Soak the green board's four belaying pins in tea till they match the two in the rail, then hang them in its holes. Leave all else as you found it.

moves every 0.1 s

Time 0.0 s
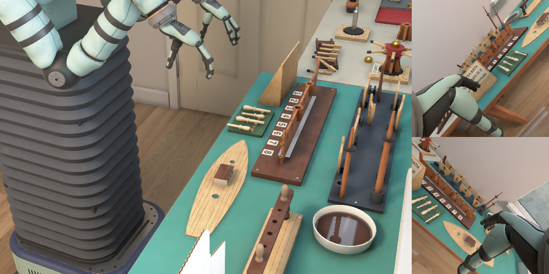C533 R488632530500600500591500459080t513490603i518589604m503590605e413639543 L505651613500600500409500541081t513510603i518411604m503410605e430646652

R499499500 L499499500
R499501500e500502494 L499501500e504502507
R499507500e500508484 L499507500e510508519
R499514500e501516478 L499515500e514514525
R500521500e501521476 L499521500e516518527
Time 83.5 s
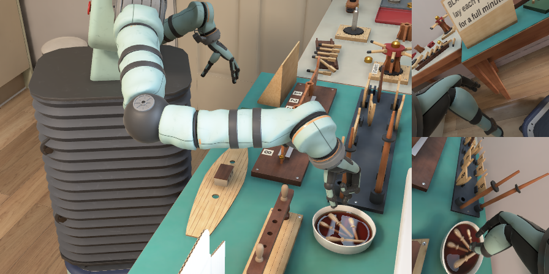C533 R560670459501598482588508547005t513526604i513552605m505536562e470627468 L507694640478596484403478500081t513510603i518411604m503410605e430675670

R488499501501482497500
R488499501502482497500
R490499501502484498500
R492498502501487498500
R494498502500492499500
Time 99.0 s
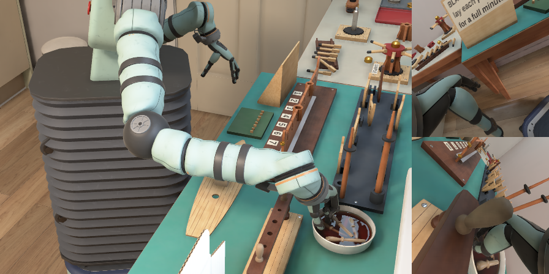C533 R555685460514598490568498574002t513529605i513550605m505536562e468639473 L507694640478596484403478500081t513510603i518411604m503410605e430675670

Rt500505500i500495500
Rt500503499i500497499
Rt501505499i501495499m500500498
Ri501495498
Rm500500497
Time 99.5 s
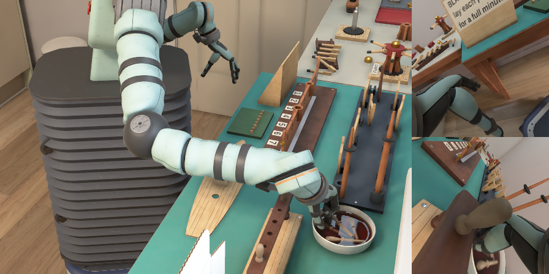C533 R555684460514598490568498574001t513530605i513549606m505537561e468639473 L507694640478596484403478500081t513510603i518411604m503410605e430675670

Rt500505499
hold
hold
hold
hold
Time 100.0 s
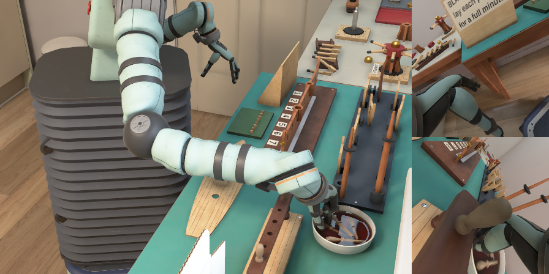C533 R555684459514598490568498574001t513529605i513549605m505537559e468639473 L507694640478596484403478500081t513510603i518411604m503410605e430675670

hold
hold
R499489501
R499479501
R498473500503503499500
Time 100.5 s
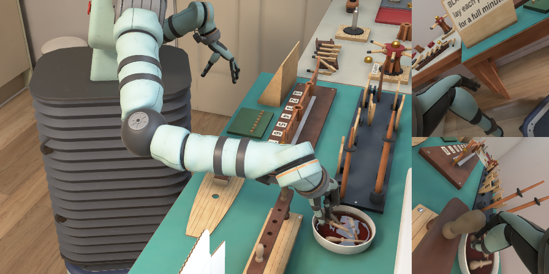C533 R555679459514598490568497573001t513530605i513549605m505537559e467637472 L507694640478596484403478500081t513510603i518411604m503410605e430676670

R498470498506507497500
R498475497508511495500
R497482497510513494500
R497485497511513494500
R497486497511513494500
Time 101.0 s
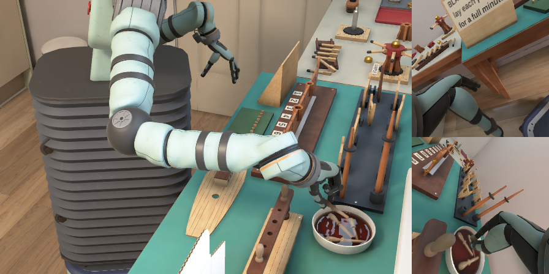C533 R554668458523597504581478554001t513530605i513549605m505537559e461635471 L507694640478596484403478500081t513510603i518411604m503410605e430675670

R497485497510514494500
R497485497510514494500
R496486497511513494500
R496486497511513494500e489510507
R497486497510514494500
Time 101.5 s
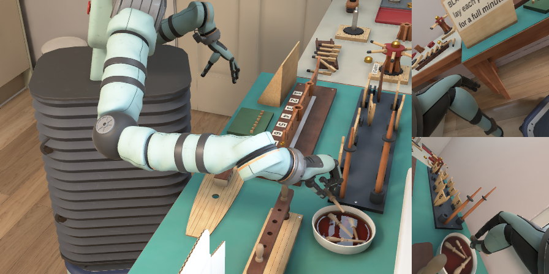C533 R553660456537592515588460525001t513530605i513549605m505537559e454639473 L507694640478596484403478500081t513510603i518411604m503410605e430675670

R497486497510514494500
R496486497510514494500
R497486497510514494500
R497486498511513494500
R497486498511513494500
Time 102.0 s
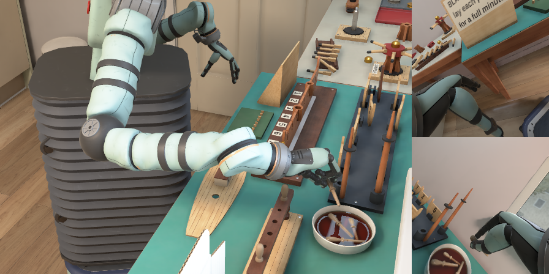C533 R552653454552583521586449492001t513530605i513549605m505537559e446643476 L507694640478596484403478500081t513510603i518411604m503410605e430675670

R496486498510513494500
R496487498510513494500
R495488498511513494500
R494490498511513494500
R493492499511513493500
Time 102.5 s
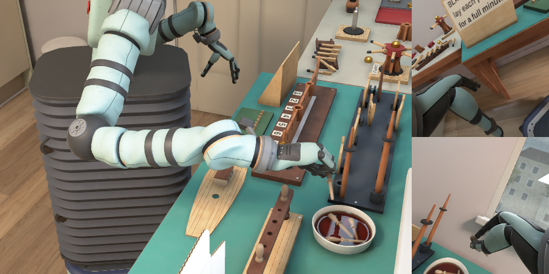C533 R550647453566572522573445460001t513530605i513549605m505537559e440644479 L507694640478596484403478500081t513510603i518411604m503410605e430675670

R492494499512513493500
R491495499512512493500
R490496500512511494500
R489499501513511494500
R488501501513511493500
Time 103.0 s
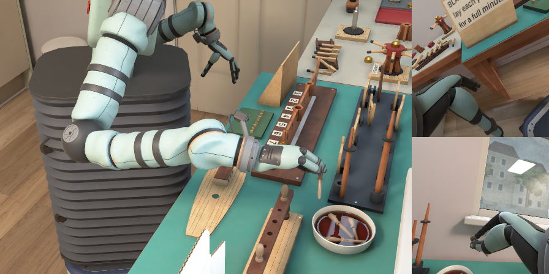C533 R546646452579557521554450433001t513530605i513549605m505537559e434651487 L507694640478596484403478500081t513510603i518411604m503410605e430675670

R487502500513511492500
R487503501513511493500
R487503501512510493500e505526532
R487503501512510493500e507525532
R486504501513511493500e507522532
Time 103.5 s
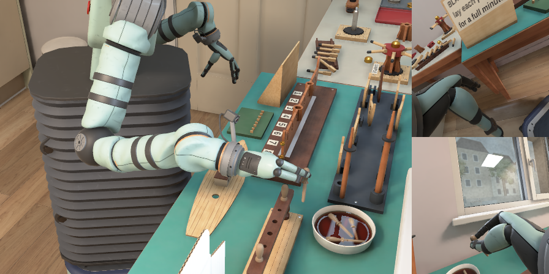C533 R539648452590541515532463413001t513530605i513549605m505537559e436665504 L507694640478596485403478500081t513510603i518411604m503410605e430675670

R486503502513511492500e508519533
R487503502513510493500e510516532
R487503501513510493500
R487504501513510493500
R487503502512510493500
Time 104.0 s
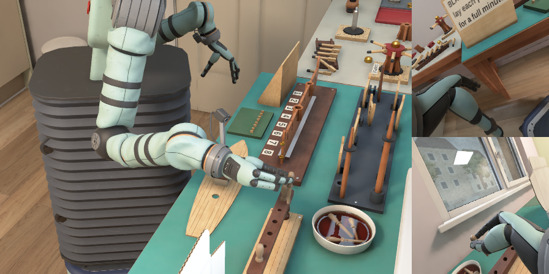C533 R532651452597525505509484402001t513530605i513549605m505537559e441674521 L507694640478596484403478500081t513510603i518411604m503410605e430675670

R489502502511509494500
R491502501509507495500
R494501501505505497500
R496499500503503498500
hold
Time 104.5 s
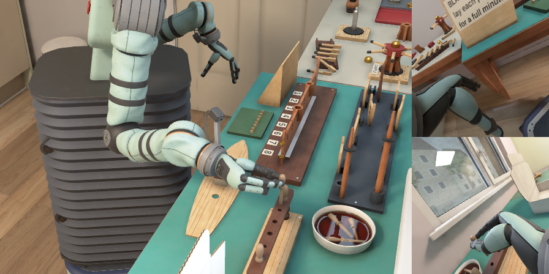C533 R529652452598518497498496400001t513530605i513549605m505537559e447677531 L507694640478596484403478500081t513510603i518411604m503410605e430675670

hold
R499499501
hold
hold
hold
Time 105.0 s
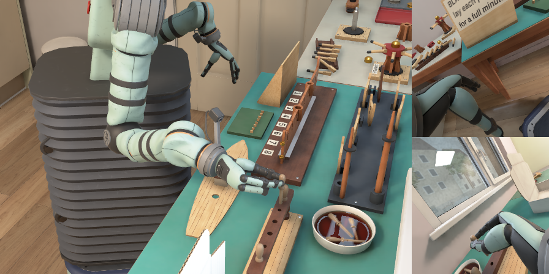C533 R529652452598518497498496400001t513530605i513549605m505537559e447677531 L507694640478596484403478500081t513510603i518411604m503410605e430675670

hold
hold
hold
R498502500504501499500
R498506499507501499500
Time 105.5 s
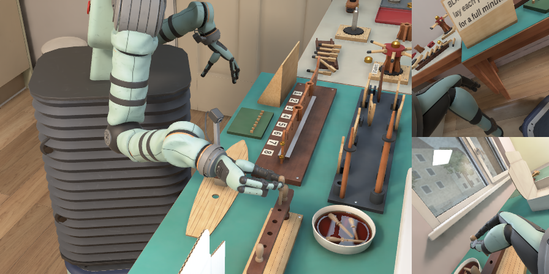C533 R528653452599517497497500400001t513530605i513549605m505537559e447677531 L507694640478596484403478500081t513510603i518411604m503410605e430675670

R499506500506500499500
R499506500504500500500
R499505500502500500500
R499504500
R499502500
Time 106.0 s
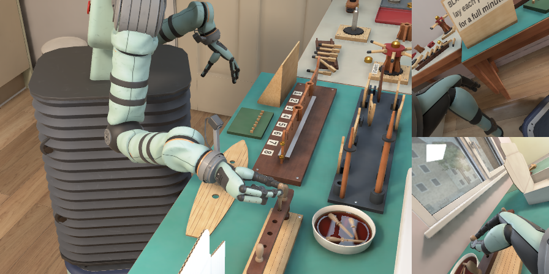C533 R528657452599517498498505400001t513530605i513549605m505537559e447677532 L507694640478596484403478500081t513510603i518411604m503410605e430675670

R499501500
hold
hold
R499498501
hold
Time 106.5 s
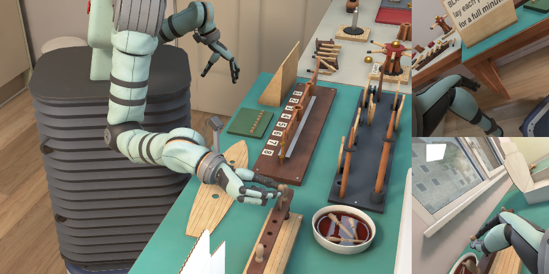C533 R528657452599517498497505400001t513530605i513549605m505537559e447677532 L507694640478596484403478500081t513510603i518411604m503410605e430675670

hold
R499507500
R499515500e492499502
R499514501e490498499
R499510500e491498498
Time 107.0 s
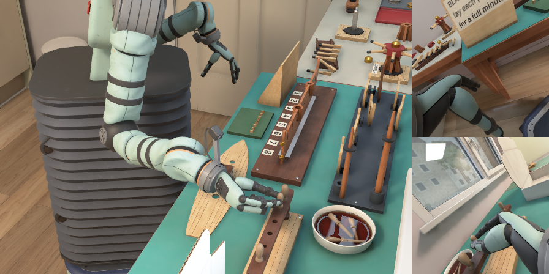C533 R529663452599517498497505400001t513530605i513549605m505537559e444677533 L507694640478596484403478500081t513510603i518411604m503410605e430675670

R499505500e495499499
R499502500e498499500
Re499500500
R499498501t500504499i500497499m500500499
Rt500501500i500499500
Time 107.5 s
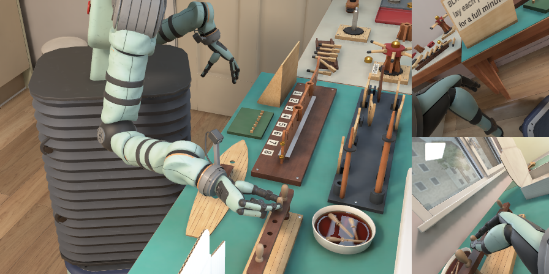C533 R528665452599517498497505400001t512529605i513549605m505537559e443676533 L507694640478596484403478500081t513510603i518411604m503410605e430675670

Rt500499500i500501500m500500501
Rt500499500i500501500m500500501
Rt500498500i500502500
Rt500497500i500503500
Rt500497500i499504500
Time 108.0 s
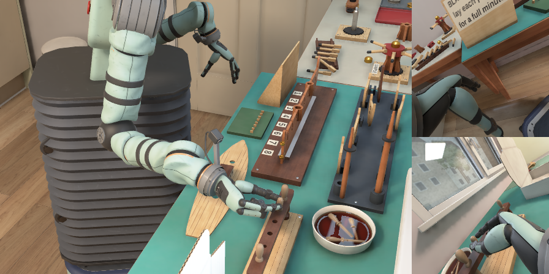C533 R528665452599517498497505400005t512527605i513551605m505537560e443676533 L507694640478596484403478500081t513510603i518411604m503410605e430675670

Rt500497500i499502500m500500501
Rm500500502
Rt500500499
hold
Rm500500501
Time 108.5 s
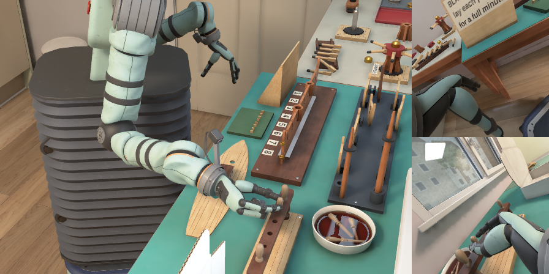C533 R528665452599517498497505400007t512525605i513553605m505537561e443676533 L507694640478596484403478500081t513510603i518411604m503410605e430675670

hold
hold
R495490500
R491481500
R493480500497497502500
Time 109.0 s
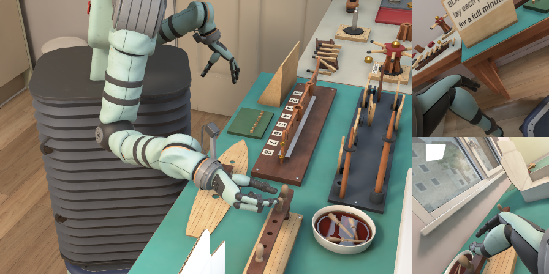C533 R526660452599517499498504400007t512525604i513553605m505537562e442676532 L507694640478596484403478500081t513510603i518411604m503410605e430675670

R498482501493493504500
R505486501490490505500
R511491500489489506500
R514493500488488507500
R514494501487488507500
